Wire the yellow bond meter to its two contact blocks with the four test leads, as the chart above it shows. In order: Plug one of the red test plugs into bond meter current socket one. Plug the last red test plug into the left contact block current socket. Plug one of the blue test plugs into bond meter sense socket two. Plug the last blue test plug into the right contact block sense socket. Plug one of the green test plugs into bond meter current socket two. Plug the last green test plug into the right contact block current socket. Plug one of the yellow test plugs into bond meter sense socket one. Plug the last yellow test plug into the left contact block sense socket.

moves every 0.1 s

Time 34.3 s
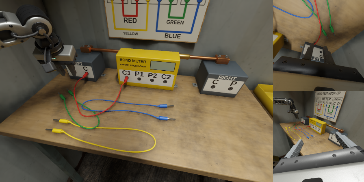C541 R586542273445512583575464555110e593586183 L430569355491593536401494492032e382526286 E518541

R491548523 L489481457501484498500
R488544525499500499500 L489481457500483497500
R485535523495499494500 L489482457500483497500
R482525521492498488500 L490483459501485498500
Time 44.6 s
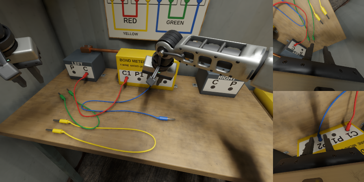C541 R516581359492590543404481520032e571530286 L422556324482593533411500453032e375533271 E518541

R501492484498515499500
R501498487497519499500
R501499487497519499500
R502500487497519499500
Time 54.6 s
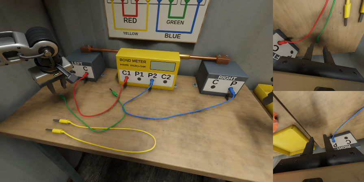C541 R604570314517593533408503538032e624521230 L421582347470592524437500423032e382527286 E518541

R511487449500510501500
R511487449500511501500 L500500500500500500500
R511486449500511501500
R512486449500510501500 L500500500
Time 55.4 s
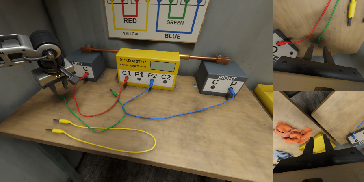C541 R613558270525593529423500564032e623532191 L421584348470592524437500423032e383527287 E518541

R508491466500507501500
R504495481499504500500
hold
R500500500
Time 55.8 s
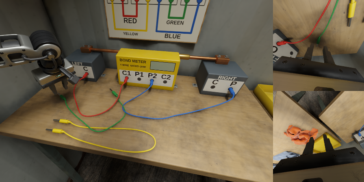C541 R615556261526593527428500569032e620536184 L421583348470592524437500422032e383528287 E518541

hold
hold
hold
L495516504
L490531507
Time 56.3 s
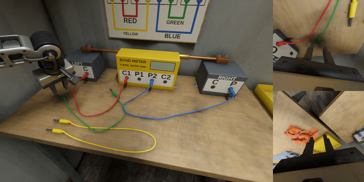C541 R615556261526593527428500569032e620536185 L420586348470592524437500423032e383528287 E518541

R500500500 L489532508
L492524507
L495515504
L498507502
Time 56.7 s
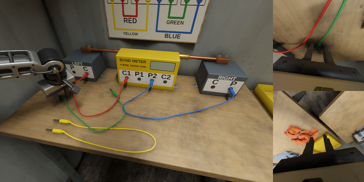C541 R615556261526593527428501569032e620536184 L416597351470592524437500422032e383530288 E518541

L500502501
hold
hold
L500500500500500500468
hold
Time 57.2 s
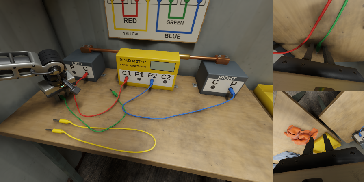C541 R615556261526593527428501569032e620536184 L416598351470592524437500422017e383530288 E518541

hold
hold
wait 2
L504484497501503499500
L510469493501507499500
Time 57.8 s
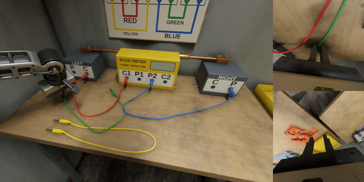C541 R615556261526593527428501569032e620536184 L417595351471592525435501424012e383530287 E518541

L522467486501511498500
L534474479500513498500
L542484474500513498500
L546491473501513498500
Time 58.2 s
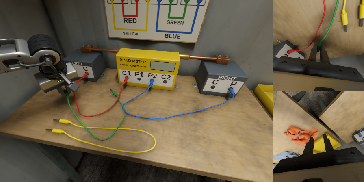C541 R615556261526593527428501569032e620536184 L430584342479593531423504437012e382529285 E518541

L548495474501513497500e511490515
L549496475500513497500e515485520
L550497477500513497500
L551497480500513497500
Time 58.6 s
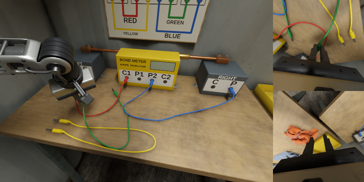C541 R615556261526593527428501569032e620536185 L452581331489593536412507453012e388523294 E518541

L553498483500512497500
L554499485501511498500
L554500486501511498500
L554500488500512497500e546488527
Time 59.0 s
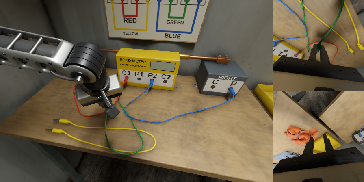C541 R615556261526593527428501569032e620536185 L475581324498592538405510469012e405518309 E518541

L554500489500512497500
L555499490501511498500
L555500494501511498500
L554501501501511497500
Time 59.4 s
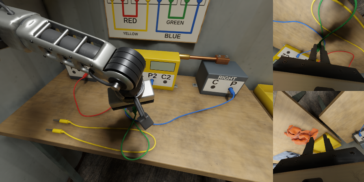C541 R615556261526593527428501569032e620536184 L499581320507592538402513486012e427515318 E518541

L551502513501511497500
L546503524501512497500
L537504536501512497500e516506503
L528504546501512498500
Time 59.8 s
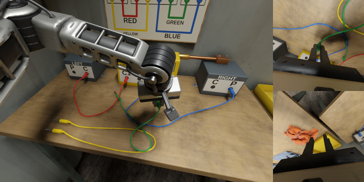C541 R615556261526593527428501569032e620536184 L519582330517591537402517503012e440517321 E518541

L521505550501511498500
L517507548501510498500
L511509540501506498500
L506509530
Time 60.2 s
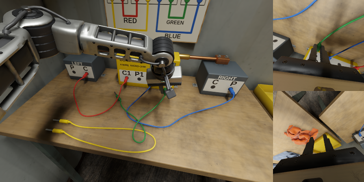C541 R615556261526593527428501569032e620536184 L528585349524591534403519517012e444522322 E518541

L502506516
L500502506
hold
hold
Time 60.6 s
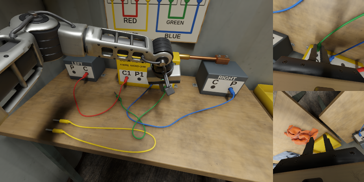C541 R615556261526593527428500569032e620536184 L528587353525590535403520517012e445524322 E518541

L500500505
L501500509
L502500514
L503500518
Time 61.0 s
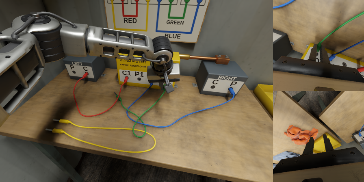C541 R615556261526593527428500569032e620536184 L529587357525590535404520517012e446524322 E518541

L504501520
L504502522
L504502522
L503502522
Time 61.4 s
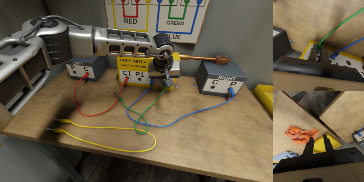C541 R616556261526593527428500569032e621536185 L530587362524592532403519517013e450526323 E518541

L502502517
L502501512504499499500
L500500505
L499499499
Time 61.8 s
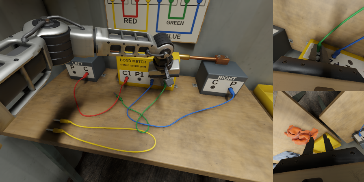C541 R616556261526593527428500569032e621536185 L530587363524591533403519517013e450526323 E518541

L499499498
L499498498
hold
hold
L499499498501500500520
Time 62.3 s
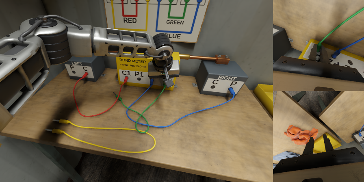C541 R615556261526593527428501569032e620536184 L530587363525591534403520517013e448526322 E518541

hold
hold
hold
L500500500
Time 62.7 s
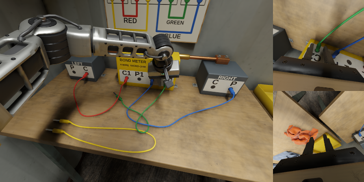C541 R615556261526593527428501569032e620536184 L530587362524590535403519517033e448526322 E518541

hold
hold
L492488494
L482479488500499500500
L475482488500492502500
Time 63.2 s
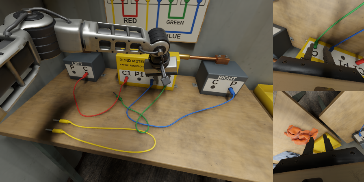C541 R616556261526593527428500569032e621536185 L525581359524590536403519515033e444523322 E518541

L473492490499486503500
L473497491498483504500e490488497
L472499492498482504500
L471501492499482504500
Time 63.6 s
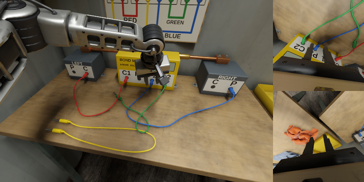C541 R615556261526593527428500569032e620536185 L512580355509592538402514490033e438518321 E518541

L471502492499482505500
L471501492499483505500
L472501491499483504500
L472502492498482504500
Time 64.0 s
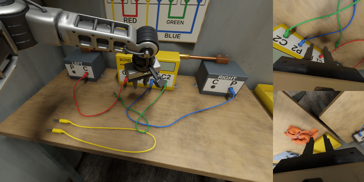C541 R616556261526593527428500569032e620536185 L500580351493593537407508464033e434516320 E518541

L472502492498482504500
L471502491499483504500
L471502491499483504500
L473505493499487503500
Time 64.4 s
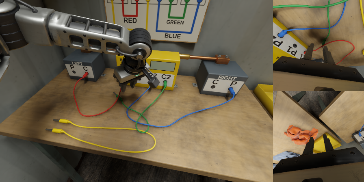C541 R615556261526593527428500569032e620536185 L487581348479592532419502441033e430516319 E518541

L476507495499492502500
L485506496
L495502499500499501500
hold
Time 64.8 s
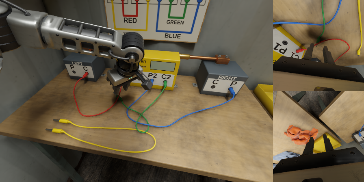C541 R615556261526593527428500569032e620536185 L482583346476592530422500437033e426516318 E518541

hold
L508502491
L514506483
L511512487500499500500
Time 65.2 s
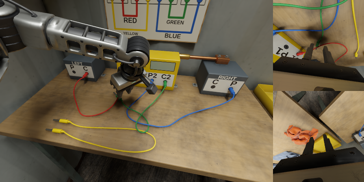C541 R615556261526593527428500569032e620536185 L486585342475592530422500437033e429517319 E518541

L503518496
L496522505e502508502
L492522510e498508501
L491519511
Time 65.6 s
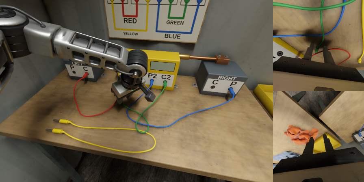C541 R615556261526593527428500569032e620536184 L484595344475592530423500436033e430520320 E518541

L492516510
L492509510
L491503511
L491500511
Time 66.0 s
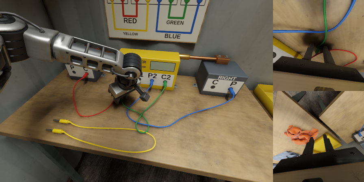C541 R615556261526593527428501569032e620536184 L480598349475592530423500436033e427523320 E518541

L492499510
L495499506
L498500502
hold
L500500500500500500468
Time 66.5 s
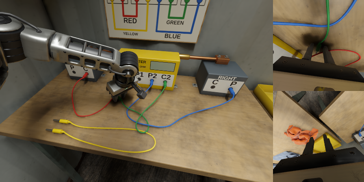C541 R615556261526593527428500569032e620536184 L478598351475592530423500436033e425523319 E518541

hold
hold
hold
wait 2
L510500488
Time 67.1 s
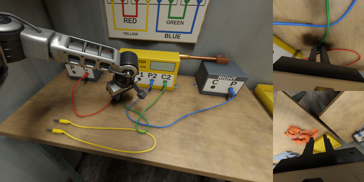C541 R615556261526593527428501569032e620536184 L478598351475592530423500436012e425523319 E518541

L520497476500501500500
L522484475501505498500
L520471481501509495500
L521465488501512493500
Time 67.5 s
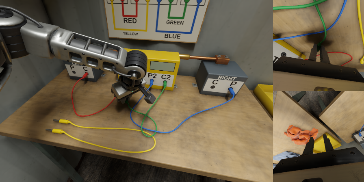C541 R615556261526593527428501569032e620536184 L487591342481593533419504442012e428520319 E518541

L527465494501514493500
L539476499502514493500e514487500
L550490500502513493500
L555498500501513493500
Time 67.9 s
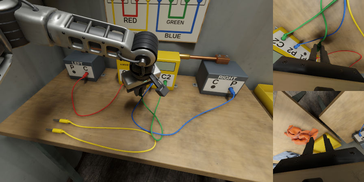C541 R615556261526593527428501569032e620536185 L503580340498593537409514460012e434515320 E518541

L556500500501513493500
L556500501502513493500
L556500500502513493500
L555500500502512493500
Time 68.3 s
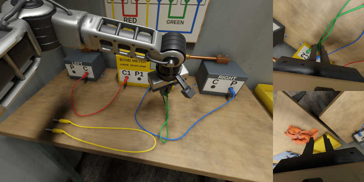C541 R615556261526593527428501569032e620536185 L528580341514591538405524479012e449517321 E518541

L555499500502512492500
L555499500502513492500
L555500500502513493500
L555500500502513493500
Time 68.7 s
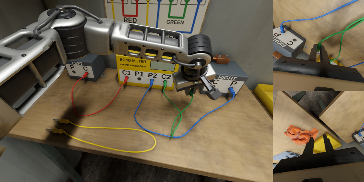C541 R615556261526593527428501569032e621536185 L552580340531588536406534497012e464522320 E518541

L555500500502512493500
L552503502502511493500
L547508505502510494500
L531515508501506496500
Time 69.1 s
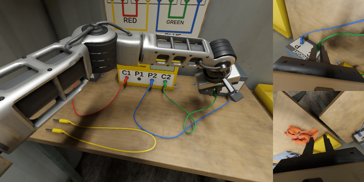C541 R615556261526593527428501569032e620536185 L575581341545584531410542514012e479528315 E518541

L515518510
L505513508
hold
hold
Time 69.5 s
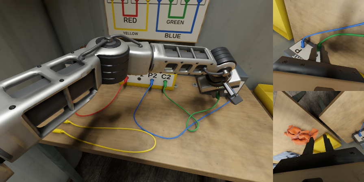C541 R615556261526593527428501569032e620536185 L579587344546583531411544516012e483533313 E518541

L499500501
hold
L500500505
L502500509
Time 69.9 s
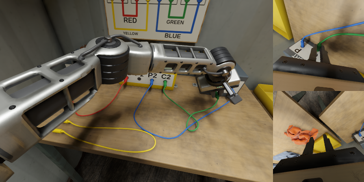C541 R615556261526593527428500569032e621536185 L579587345546583531411543516012e483533313 E518541

L503500513
L503500517
L504501521
L505502522
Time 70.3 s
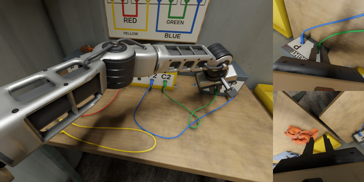C541 R616556261526593527428501569032e621536185 L580587351546583530411544516012e487535311 E518541

L504502519
L503502517
L502501512
L501501510503499499500
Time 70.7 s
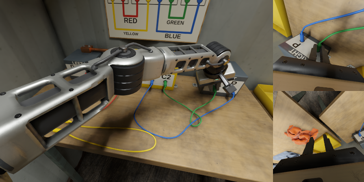C541 R616555261526593527428500569032e621536185 L581587354546584529411543515012e491536308 E518541

L500500505
L498499499
L498498497
hold
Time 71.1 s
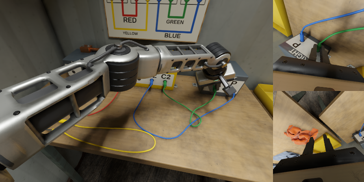C541 R615556261526593527428501569032e620536184 L580587353547583531411544516012e488535310 E518541

hold
L499499497500500500520
hold
hold
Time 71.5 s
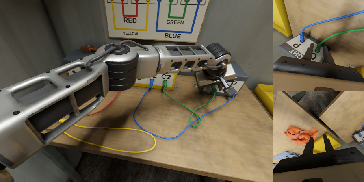C541 R616556261526593527428500569032e621536185 L581587353547583531412544516032e488535310 E518541

hold
hold
hold
L489489495
L477479490499499501500
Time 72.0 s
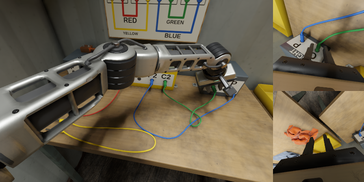C541 R615556261526593527428500569032e620536185 L579585352547583531411544516032e485533312 E518541

L463481489498493502500
L454490488497487503500
L449497489497483504500
L448500490497482505500
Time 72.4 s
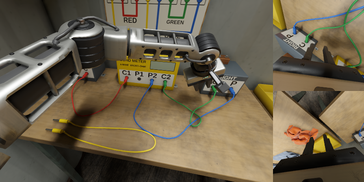C541 R616556261526593527428500569032e620536184 L560579347538585536409541500032e468525319 E518541

L448501490496482505500e469484506
L447502490496482505500
L447502489496482505500
L447502489496482505500
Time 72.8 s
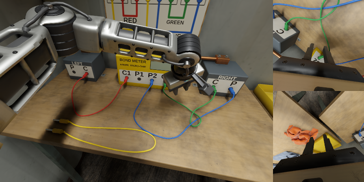C541 R616556261526593527428500569032e620536184 L538580343522589539410534474032e454520321 E518541

L447501489496482505500
L447501489496482505500
L448501489496482505500
L448502488496482506500
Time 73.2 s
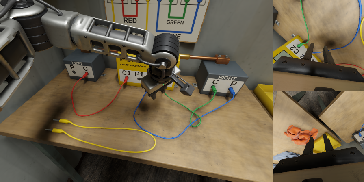C541 R616556261526593527428500569032e620536184 L515580338506592538418526449032e441517321 E518541

L447501488497482506500
L447501488497482505500
L447501488496482505500e468496492
L448501488496482505500e468495490
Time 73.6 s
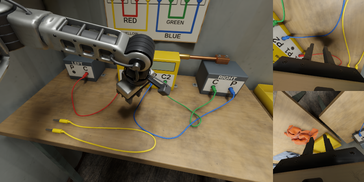C541 R616556261526593527428500569032e621536184 L492581332489594532433517428032e427516318 E518541

L449500488496482505500
L448501487496482505500
L448501487497482505500
L449501487497482505500
